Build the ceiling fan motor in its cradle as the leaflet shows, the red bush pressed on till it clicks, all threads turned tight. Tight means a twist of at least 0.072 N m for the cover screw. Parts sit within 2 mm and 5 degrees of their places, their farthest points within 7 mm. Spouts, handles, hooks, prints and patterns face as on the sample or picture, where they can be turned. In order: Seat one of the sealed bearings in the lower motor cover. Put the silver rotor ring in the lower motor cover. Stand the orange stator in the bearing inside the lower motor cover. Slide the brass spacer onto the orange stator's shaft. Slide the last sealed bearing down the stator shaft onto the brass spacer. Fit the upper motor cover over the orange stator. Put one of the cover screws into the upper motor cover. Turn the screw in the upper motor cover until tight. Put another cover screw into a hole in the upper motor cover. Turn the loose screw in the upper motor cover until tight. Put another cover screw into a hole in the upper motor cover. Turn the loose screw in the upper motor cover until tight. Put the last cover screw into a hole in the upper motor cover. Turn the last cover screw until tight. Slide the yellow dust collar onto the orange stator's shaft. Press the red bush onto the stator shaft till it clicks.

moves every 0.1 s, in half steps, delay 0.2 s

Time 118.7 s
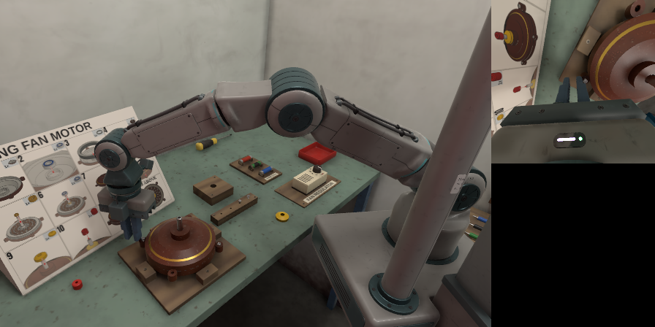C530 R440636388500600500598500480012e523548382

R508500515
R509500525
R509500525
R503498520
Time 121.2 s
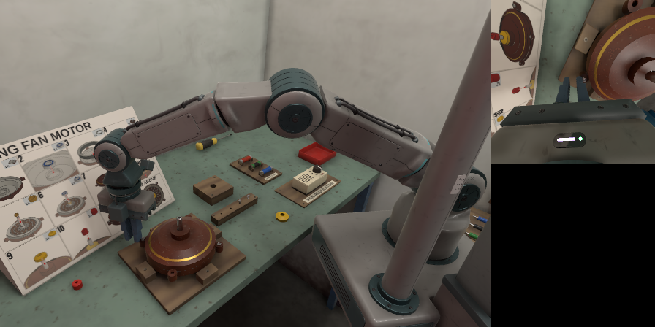C530 R440636389500600500597500477012e523548383

R509498522
R509498525
R505498518
R499498510
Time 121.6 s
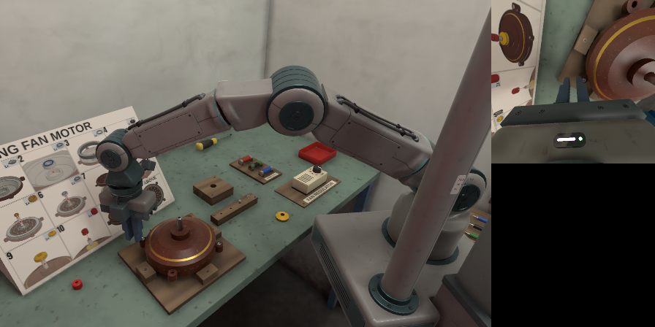C530 R441636391499600499597500477012e523546384

R495498490
R494500475
R498500473
R504498487
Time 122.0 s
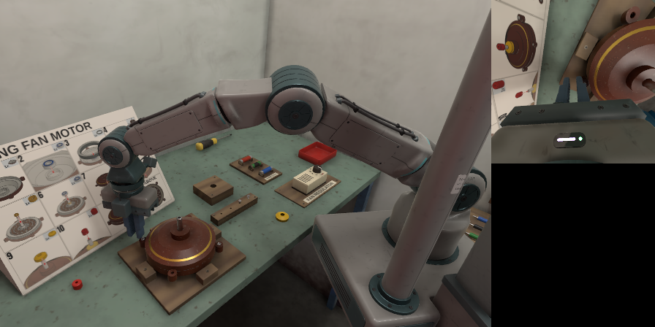C530 R441636391500600499597500477012e522548384

R507498504
R508498515
R509500522
R509500525
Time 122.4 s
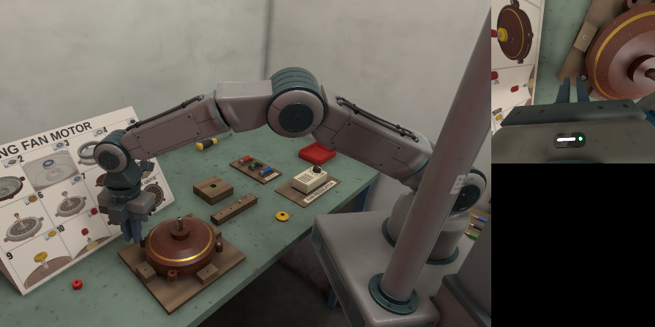C530 R441636389500600499597500477012e523547383

R505500518
R499498510
R494498492
R494500475
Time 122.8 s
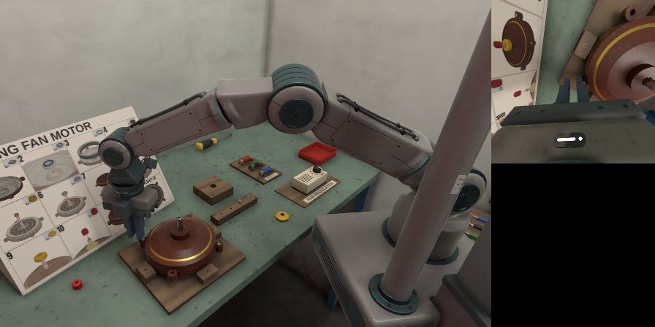C530 R441636392500600499597500477012e523547385

R499502475
R504500487
R507498504
R507498513
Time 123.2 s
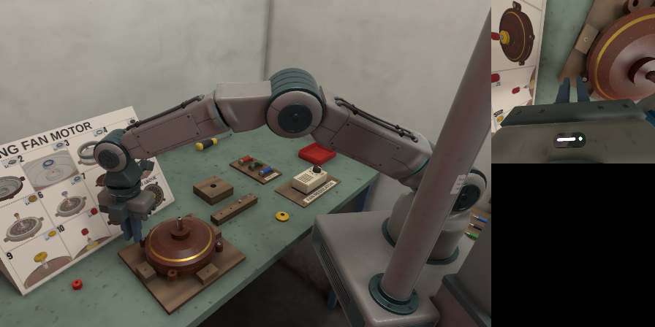C530 R440636389500600500597500477012e523548383

R509498522
R509498525
R505498518
R499498510
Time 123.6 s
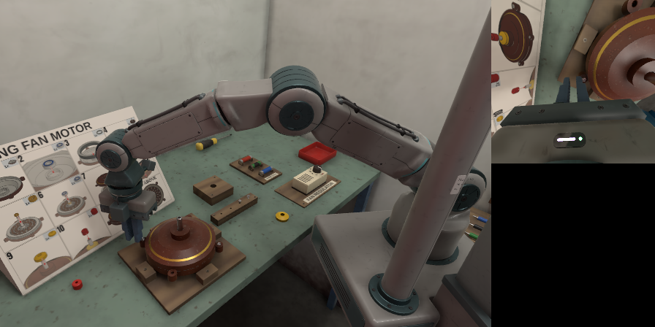C530 R441636391499600499597500477012e523546384

hold
hold
hold
hold
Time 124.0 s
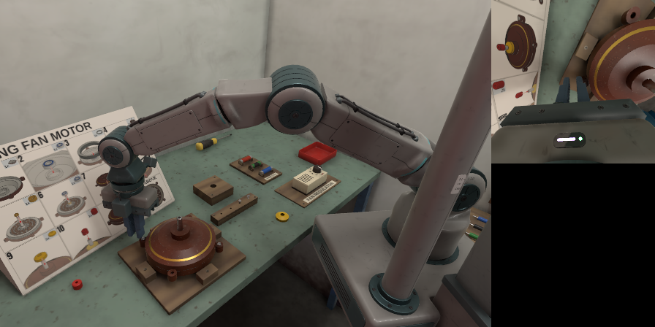C530 R441636393500600499597500477012e523547385

R495500487
R495498476501502501500
R499498475
R504498487
R507500504
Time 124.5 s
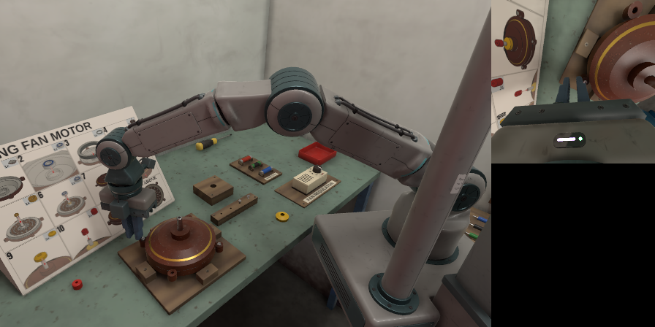C530 R440636390500600500597500477012e523547383

R508500515
R509500522e501496501
R509500525
R505500518
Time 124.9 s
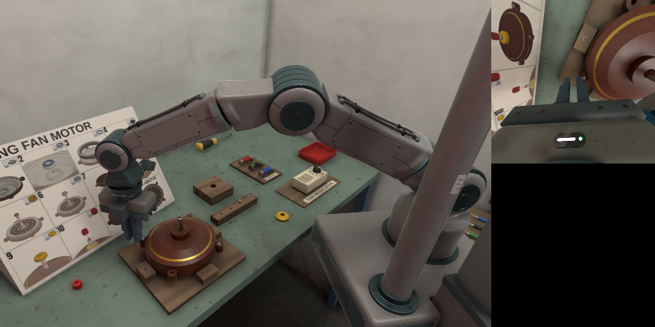C530 R441636390499600500597501477012e523546383

R497500509
R493500493
R494500478
R499500477
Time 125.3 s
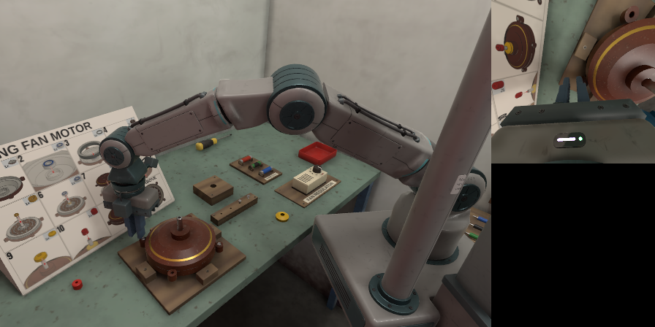C530 R441636393499600500597501476012e523547383

R505498489
R506498503
R507500513
R509500520
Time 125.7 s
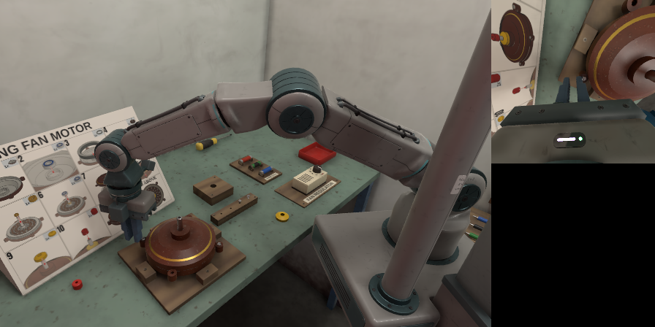C530 R441636389499600500597501476012e523547382

R509500522
R503500517
R497500509
R496498499
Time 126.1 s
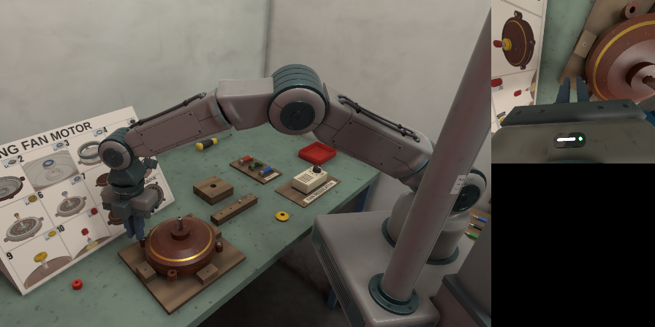C530 R441636392499600500597501476012e523546383

R497498492
R502500489
R505500491
R506500500
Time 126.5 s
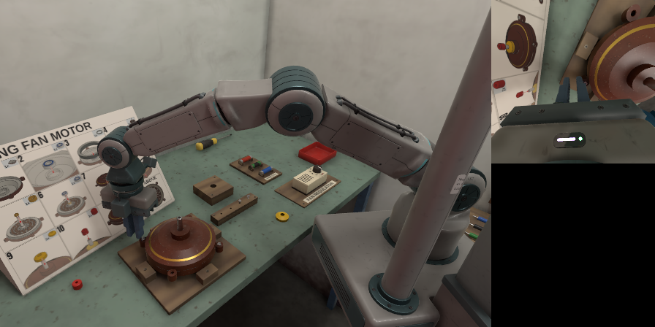C530 R441636392500600500597500476012e523547383

R504498504
R506498508
R506498511
R502498513
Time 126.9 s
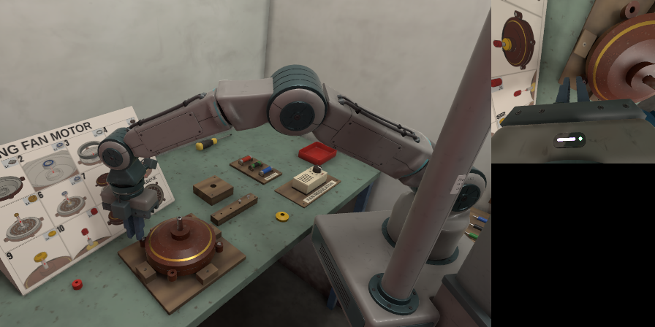C530 R441636391499600500597501476012e523546383

R499500510
R497500506
hold
hold
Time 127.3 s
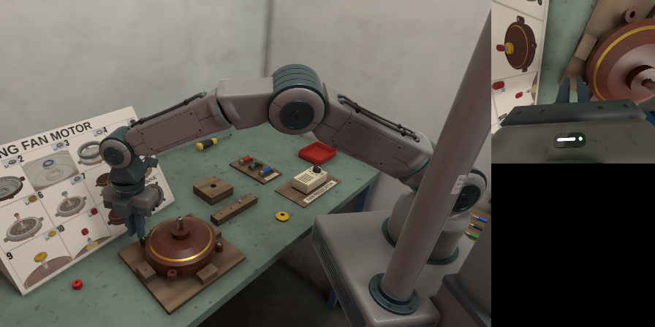C530 R441636393499600500597501476012e523547384

hold
R499498501499468499503
R497496503499432499500
R501498501500402500500
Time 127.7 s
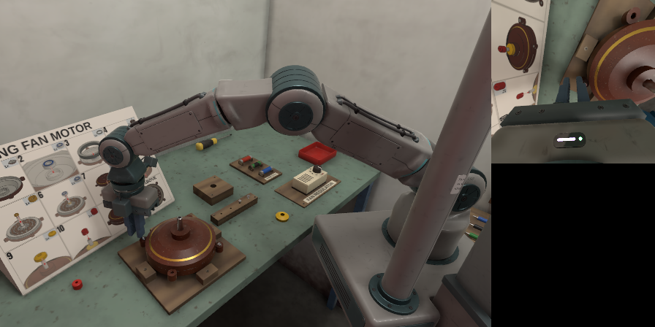C530 R441636393500600500599500483015e523547385

R505498494499386501500
R508498491499378501500
R508500494499378501500
R507500490499378501500
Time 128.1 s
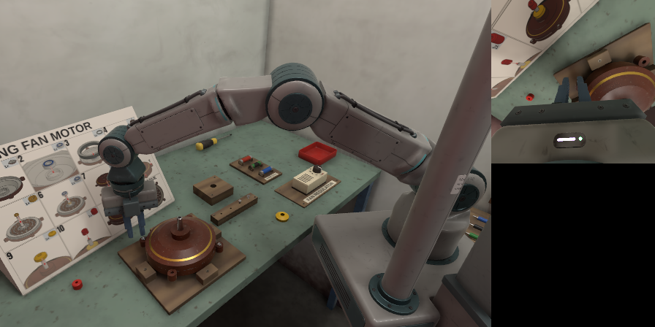C530 R441636393500600500583500555015e523546389

R505500489499378501500
R507500487500384500500
R508502488500394500500
R508502491499418501500
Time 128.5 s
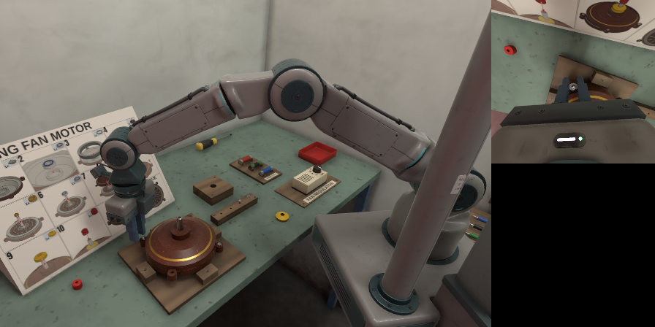C530 R443636391500600500514500599015e524545394

R507502493499444501500
R506502497500472500500
hold
hold
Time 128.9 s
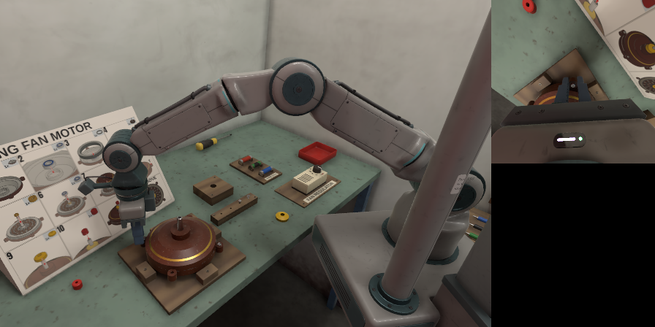C530 R444636389500600500471500596015e524544397

hold
R500500500500500500485
hold
hold
hold
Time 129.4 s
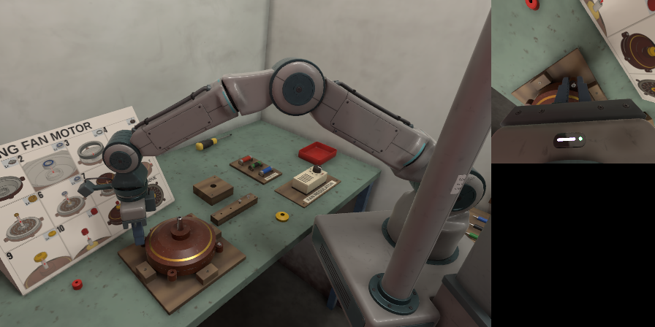C530 R444636389500600500470500595008e524544397

R500500497500510500500
R500500494500524500500
R500500492500542500500
R498500490500558500500
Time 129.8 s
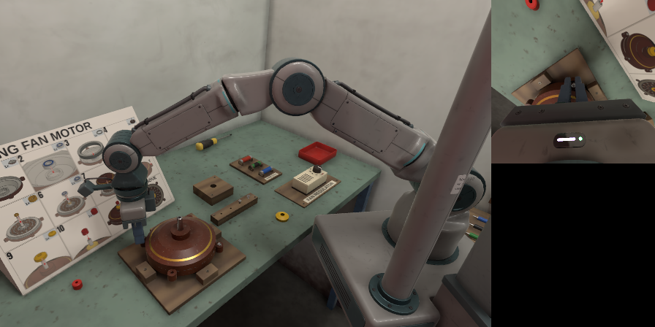C530 R444636389500600500474500597008e524544396

R498500493500566500500
R501500499499568499500
R503500500499558499500
R503500500500544500500
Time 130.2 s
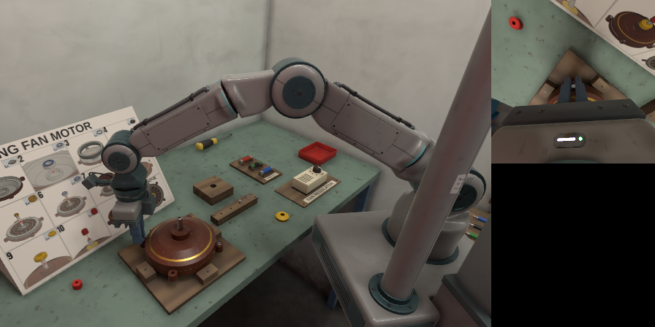C530 R444636389500600501513499599008e524544393

R501500499500526500500
R501500499
hold
R501500496499502501500
